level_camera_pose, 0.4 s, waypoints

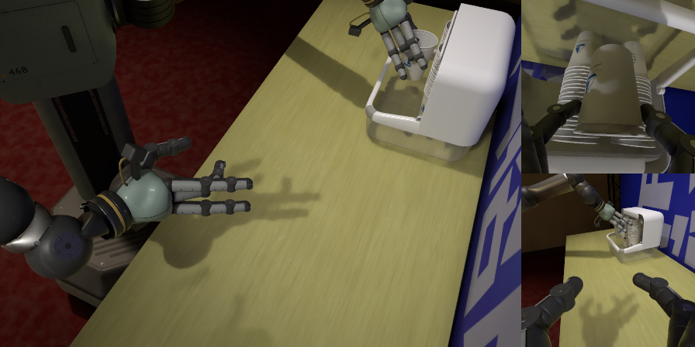R -96 510 459, 64 14 75, 76 0 -65, 54, tips 0 -37 145, 23 103 129, 0 35 147, -23 103 129. L 346 608 879, 67 72 -17, 23 1 97, 61, tips 0 43 145, 23 -97 134, 0 -35 146, -23 -94 136. Camera 781, -1 77 64, 100 1 0
R476628365564514575576500435054t500500500i500500500m500500500r500500500 L586652470567572483523501597061t500500500i500500500m500500500r500500500

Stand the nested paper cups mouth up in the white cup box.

R476627365564514575576500435054t500501500i500499500m500500501r500499500 L589666472569571487518500598046t500497500i500498498m500505499
